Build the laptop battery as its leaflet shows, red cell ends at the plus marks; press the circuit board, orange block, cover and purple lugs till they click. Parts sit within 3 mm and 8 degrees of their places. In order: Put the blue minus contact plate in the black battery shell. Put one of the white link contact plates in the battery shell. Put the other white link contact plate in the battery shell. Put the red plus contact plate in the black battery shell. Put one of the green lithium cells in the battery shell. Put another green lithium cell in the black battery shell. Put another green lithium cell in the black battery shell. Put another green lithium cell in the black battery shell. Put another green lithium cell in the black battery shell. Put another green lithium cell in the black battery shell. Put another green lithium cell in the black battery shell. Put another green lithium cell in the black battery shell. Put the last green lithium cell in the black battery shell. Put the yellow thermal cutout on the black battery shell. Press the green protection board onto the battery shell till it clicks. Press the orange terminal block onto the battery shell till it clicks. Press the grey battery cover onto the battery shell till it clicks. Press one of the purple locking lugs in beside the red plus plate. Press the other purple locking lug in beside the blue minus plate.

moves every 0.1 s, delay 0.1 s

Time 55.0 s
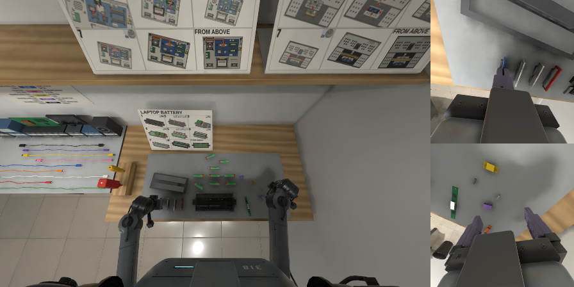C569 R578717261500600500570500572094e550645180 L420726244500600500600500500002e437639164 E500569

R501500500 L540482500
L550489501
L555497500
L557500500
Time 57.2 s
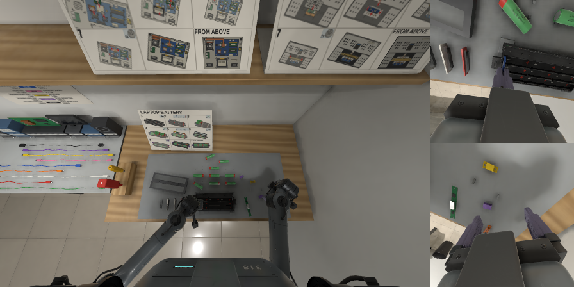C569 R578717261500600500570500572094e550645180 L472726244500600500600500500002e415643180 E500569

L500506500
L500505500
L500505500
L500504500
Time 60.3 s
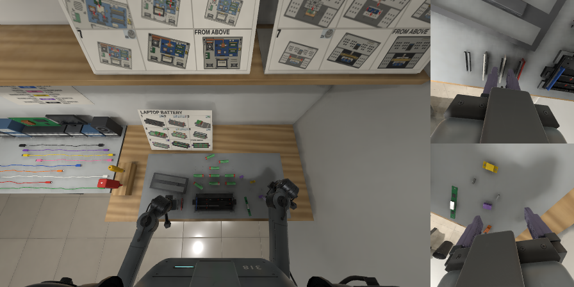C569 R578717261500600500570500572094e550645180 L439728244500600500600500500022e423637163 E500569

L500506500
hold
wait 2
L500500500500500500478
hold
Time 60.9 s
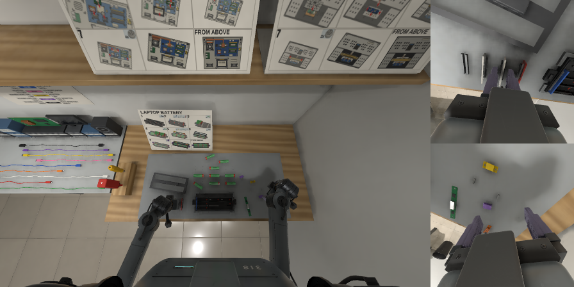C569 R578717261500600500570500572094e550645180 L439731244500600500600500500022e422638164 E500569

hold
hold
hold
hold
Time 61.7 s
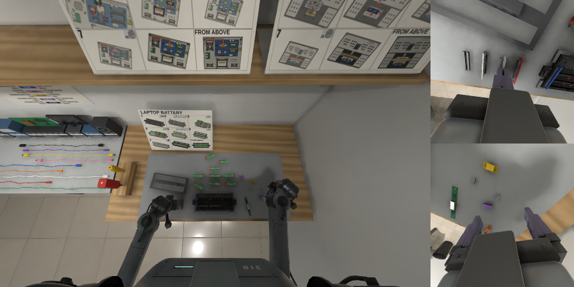C569 R578718261500600500570500572094e550645180 L441725244500600500600500500002e423637163 E500569

L557487501
L562494501
L562499500
L560502500
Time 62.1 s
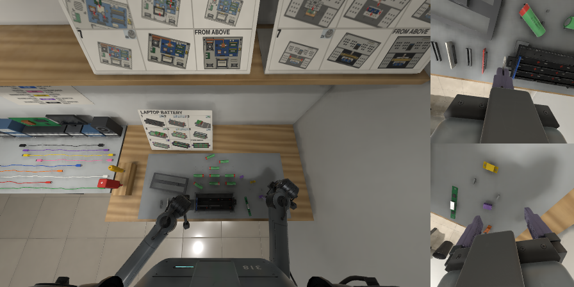C569 R578718261500600500570500572094e550645180 L466720244499600500600501501002e414640173 E500569

L553503500
L544506500
L530509500
L515510500
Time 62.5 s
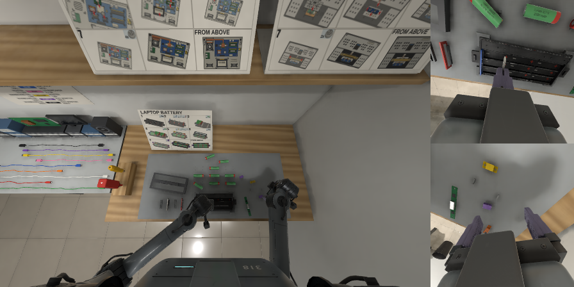C569 R578717261500600500570500572094e550645180 L487723244499600500600501501002e417646189 E500569

L505508500
hold
L501501500
hold
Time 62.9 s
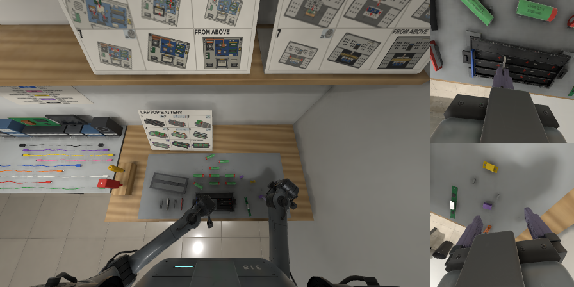C569 R578717261500600500570500572094e550645180 L489725245500600500600500501002e420647191 E500569

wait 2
L500501500
L500502500
L500504500
L500505500
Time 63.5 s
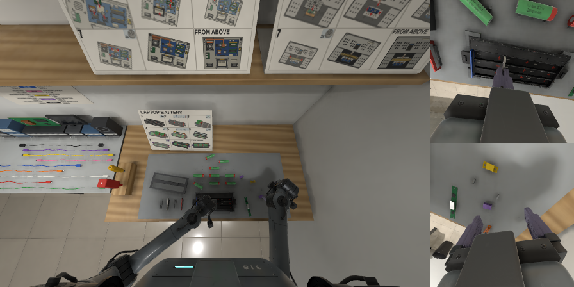C569 R578717261500600500570500572094e550645180 L490726244500600500600500501002e420647191 E500569

L500505500
L500505500
L500506500
L500505500
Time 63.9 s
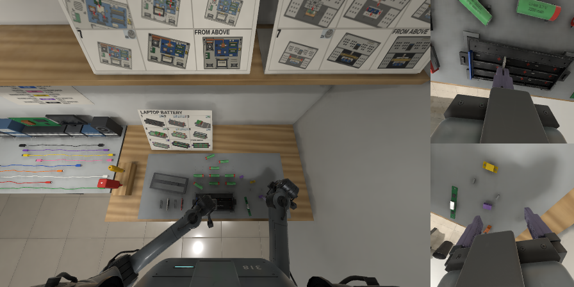C569 R578718261500600500570500572094e550645180 L490728244500600500600500500002e421648192 E500569

L500505500
hold
hold
L500501500500500500520
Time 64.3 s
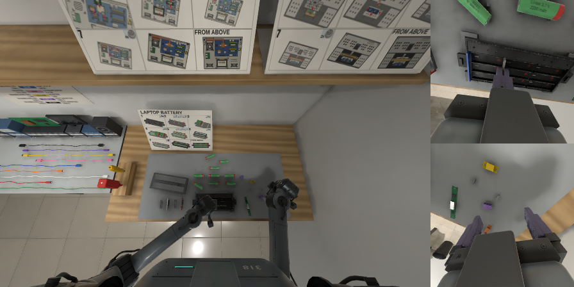C569 R578718261500600500570500572094e550645180 L490730244500600500600500500002e421648192 E500569

hold
hold
hold
hold
hold
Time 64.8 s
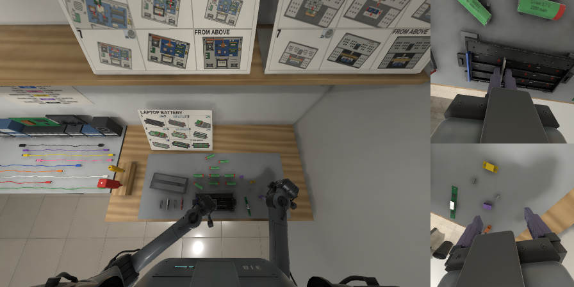C569 R578718261500600500570500572094e550645180 L490730244500600500600500501022e421648192 E500569

hold
L497491500
L494480500
L477480500
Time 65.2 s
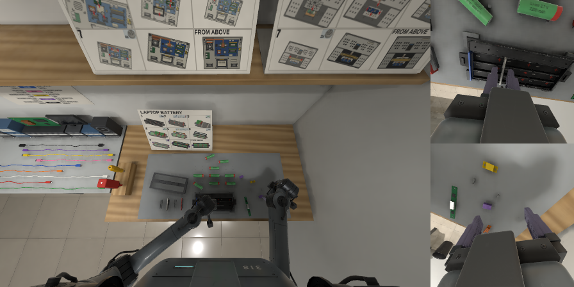C569 R578717261500600500570500572094e550645180 L489727245500600500600500501022e421647191 E500569

L458486500
L444493499
L440497499
L440500500
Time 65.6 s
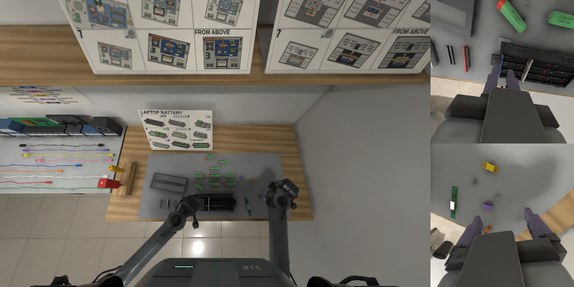C569 R578718261500600500570500572094e550645180 L466722244500600500600500501022e414641175 E500569

L441500500e515487463
L442500500e523491471
L444501500e529495480
L453501500e528498490
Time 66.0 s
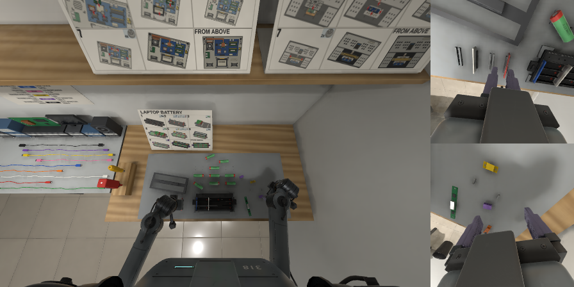C569 R578717261500600500570500572094e550645180 L444722244500600500600500500022e422637163 E500569

L463502500
L474503501
L485505501
L493504500
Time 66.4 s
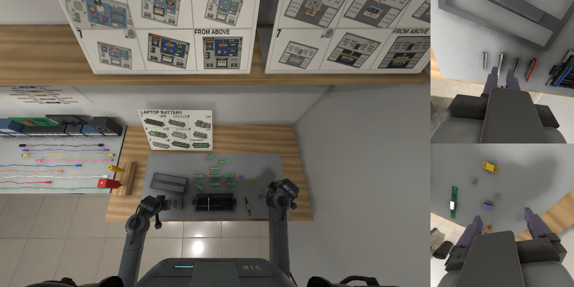C569 R578717261500600500570500572094e550645180 L430723244500600500600500500022e432637161 E500569

hold
hold
hold
L501509500
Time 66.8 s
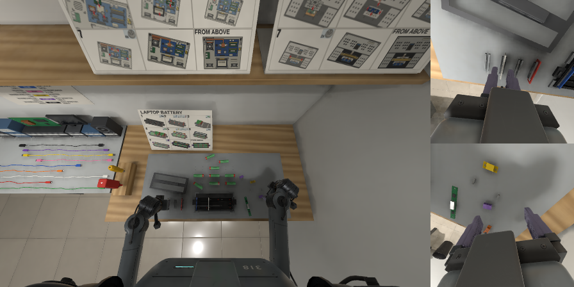C569 R578717261500600500570500572094e550645180 L429724244500600500600500500022e432637161 E500569

L501517500
L500516500
L500511500
L501506500
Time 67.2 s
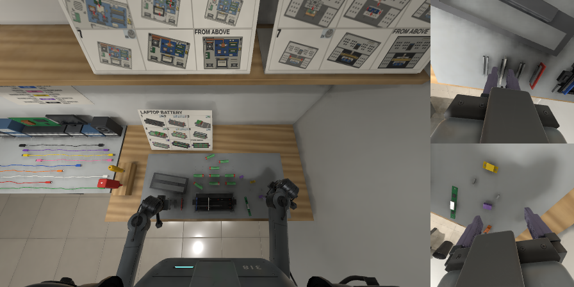C569 R578717261500600500570500572094e550645180 L429730244500600500600500500022e427638163 E500569

hold
hold
L500500500500500500478
hold
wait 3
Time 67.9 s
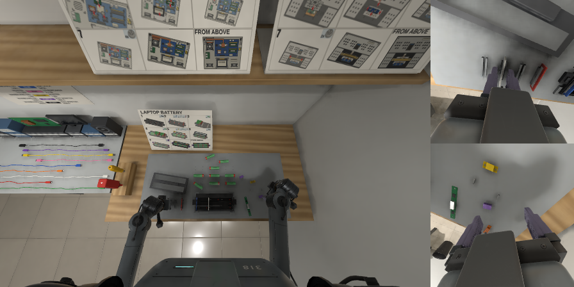C569 R578717261500600500570500572094e550645180 L429731244500600500600500501016e427638163 E500569

hold
L500498501
L503487501
L510477500
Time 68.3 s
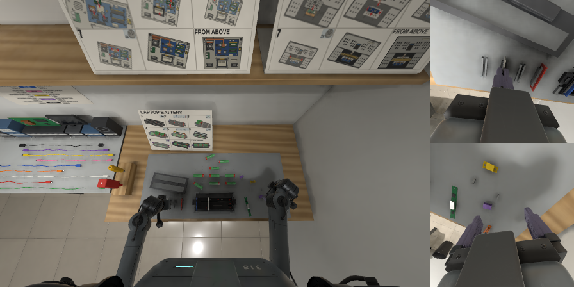C569 R578717261500600500570500572094e550645180 L429730244500600500600500500002e428638162 E500569

L530477500
L550483501
L561491502
L563498501
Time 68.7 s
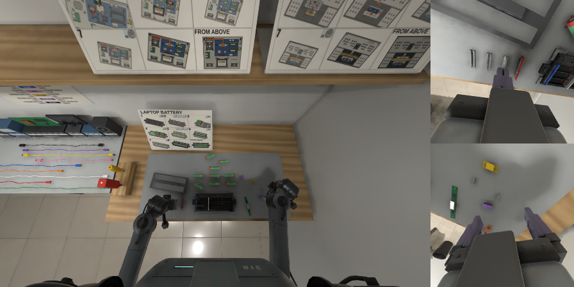C569 R578717261500600500570500572094e550645180 L445721245499600500600501501002e420637164 E500569

L564501499500500499500
L565500499
L565500499
L564500500
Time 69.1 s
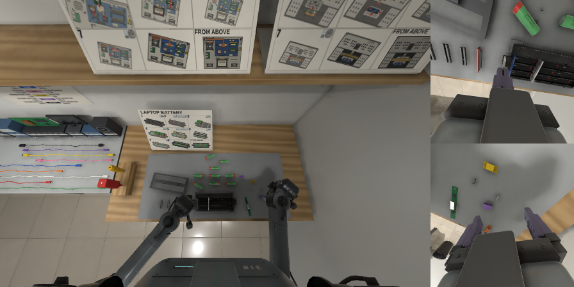C569 R578717261500600500570500572094e550645180 L469721244499600500600501501002e413642178 E500569

L562500500
L558501500
L548504500
L536507500
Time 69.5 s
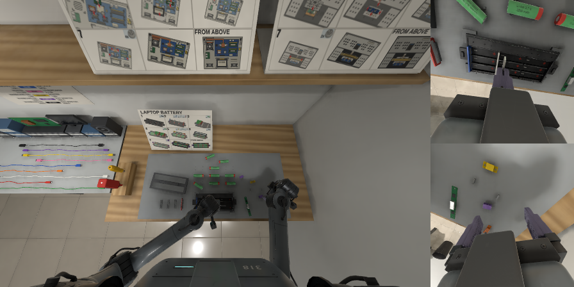C569 R578717261500600500570500572094e550645180 L496721244500600500600500501002e422648196 E500569

L521510500
L510510500
L503506500
L500502500
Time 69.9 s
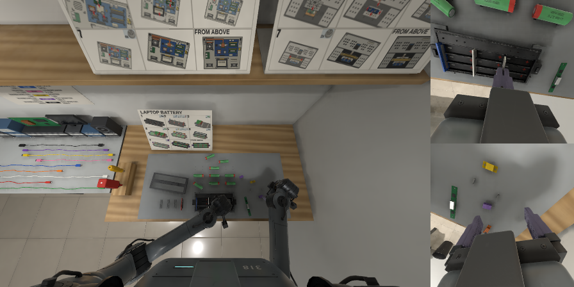C569 R578717261500600500570500572094e550645180 L507725244500600500600500501002e431650200 E500569

hold
hold
hold
L500501500
L500502500
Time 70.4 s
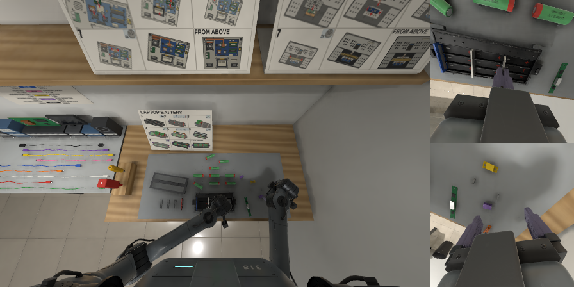C569 R578717261500600500570500572094e550645180 L507726244500600500600500501002e431650200 E500569

L500504500
L500505500
L500505500
L500505500
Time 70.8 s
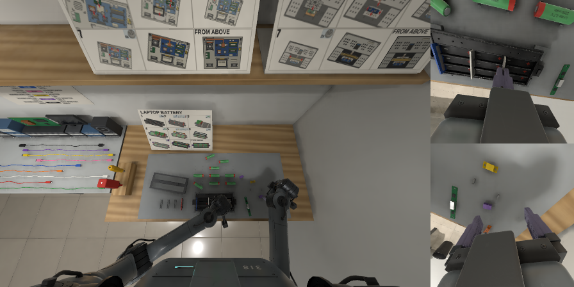C569 R578717261500600500570500572094e550645180 L507728244500600500600500501002e431650200 E500569

L500505500
L500505500
L500505500
hold
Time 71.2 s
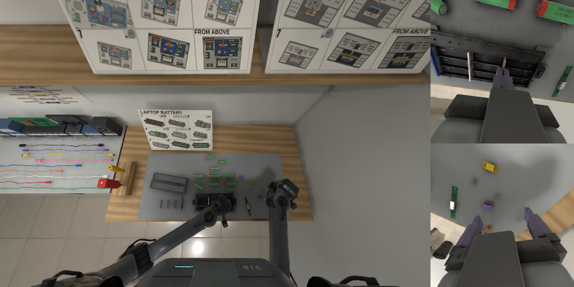C569 R578717261500600500570500572094e550645180 L507730244500600500600500501002e432650200 E500569

L500501500
hold
hold
L500501500500500500520
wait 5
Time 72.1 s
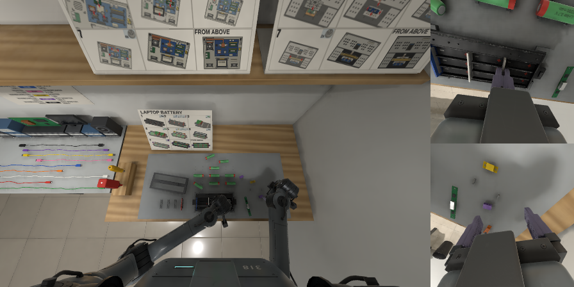C569 R578717261500600500570500572094e550645180 L507730244500600500600500501019e432650200 E500569

hold
hold
L499497500
L496487500
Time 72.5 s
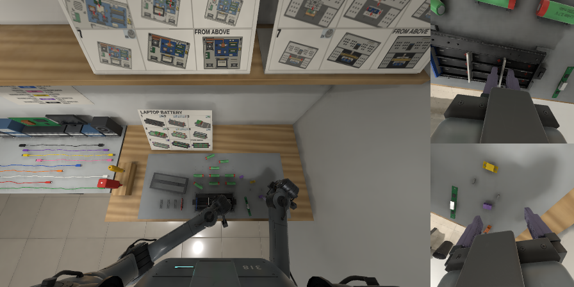C569 R578717261500600500570500572094e550645180 L507730244500600500600500501022e432650200 E500569

L488479500
L470481500
L453488499
L444495498
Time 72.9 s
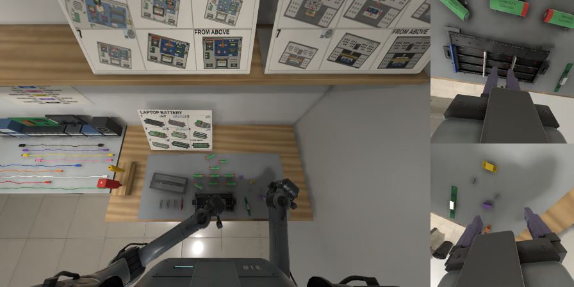C569 R578717262500600500570500572094e550645180 L495722244500600500600500501022e422648194 E500569

L442499499
L442500499
L443501499
L447501500
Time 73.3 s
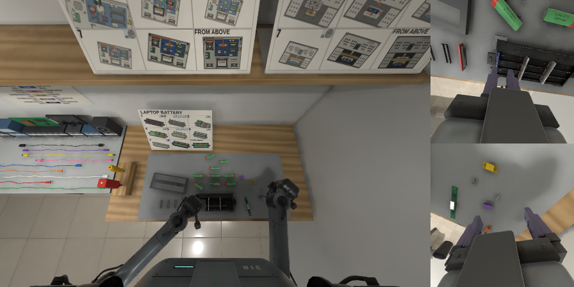C569 R578717261500600500570500572094e550645180 L472722244501600500600499500022e415643181 E500569

L454501500e502488472
L462501500e504491480
L470502500e507494485
L482505500e505498492
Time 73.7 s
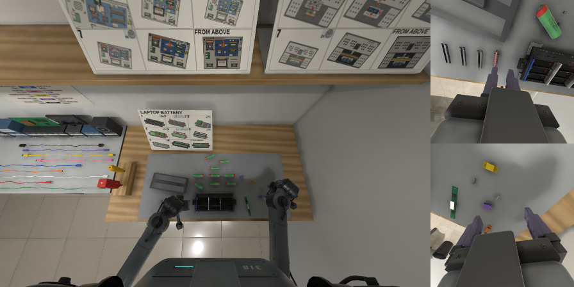C569 R578717261500600500570500572094e550645180 L453722244500600500600500500022e416638167 E500569

L491506500e501500498
Le499500500
hold
hold
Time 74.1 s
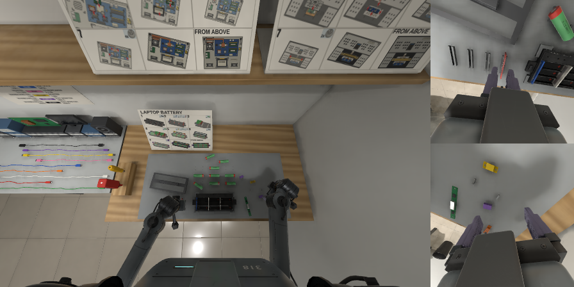C569 R578717261500600500570500572094e550645180 L449724243500600500600500501022e418637165 E500569

L501509501
L501517502
L501516502
L500511501
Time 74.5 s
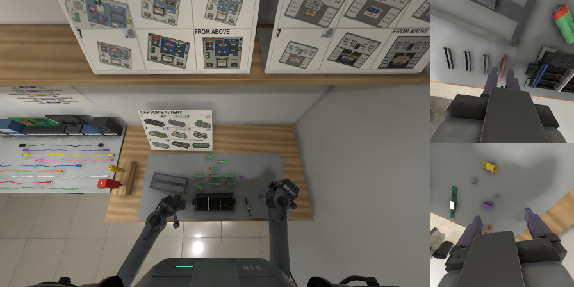C569 R578717262500600500570500572094e550645180 L450729244500600500600500501022e417638168 E500569

L500506500
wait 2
L500499500500500500478
hold
L500500500
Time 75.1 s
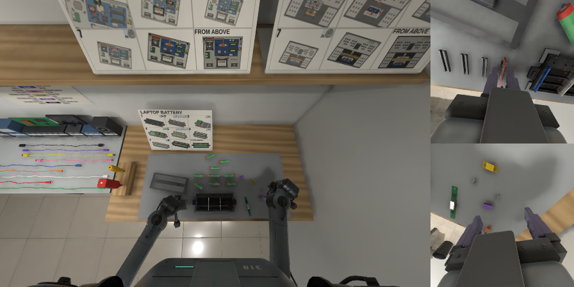C569 R578717261500600500570500572094e550645180 L450731244500600500600500501022e417639169 E500569

hold
hold
hold
L500498500
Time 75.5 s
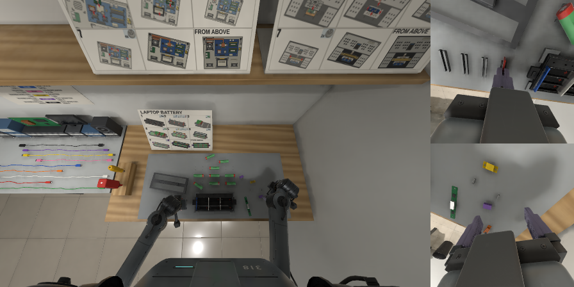C569 R578717261500600500570500572094e550645180 L450731244500600500600500501002e417639169 E500569

L503488500
L509478500
L528477500
L547483500
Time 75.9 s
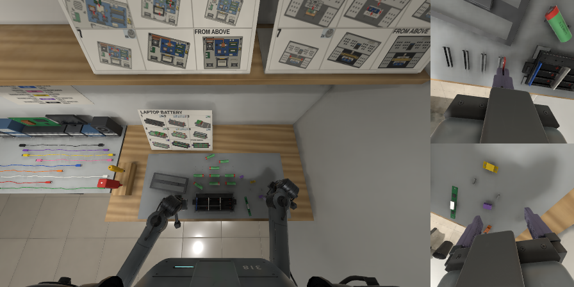C569 R578717261500600500570500572094e550645180 L456723244500600500600500501002e416638168 E500569

L558491501
L561497501
L562499500
L563500500
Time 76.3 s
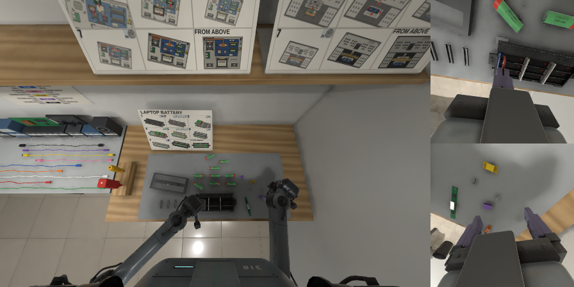C569 R578717261500600500570500572094e550645180 L482721244499600500600501501002e415645187 E500569

L563500500
L562500500
L559500499
L554501500
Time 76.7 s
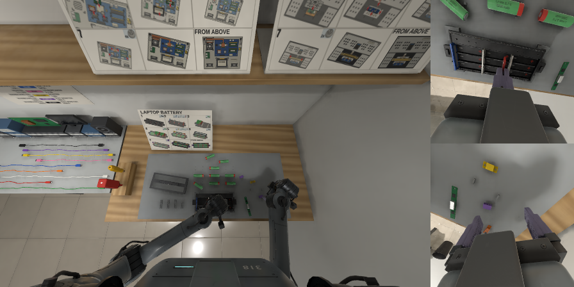C569 R578717261500600500570500572094e550645180 L509721244500600500600500501002e431650202 E500569

L544505500
L533508500
L520510500
L508509500
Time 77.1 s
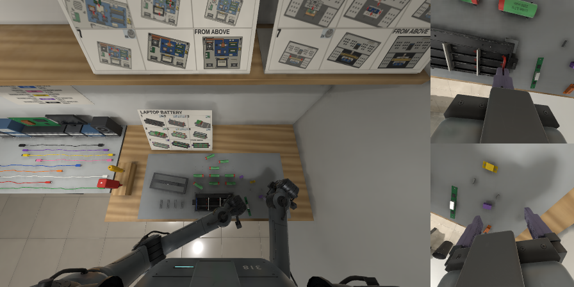C569 R578717261500600500570500572094e550645180 L524724245500600500600500501002e444650207 E500569

L502506499
L500502499
L500500500
hold
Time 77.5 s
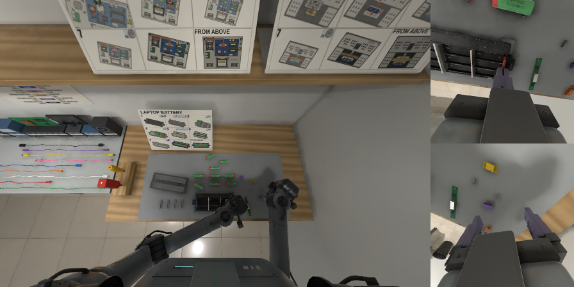C569 R578717261500600500570500572094e550645180 L524726245500600500600500501002e445650207 E500569

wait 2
L500501500
L500502501
L500503502
L500505501
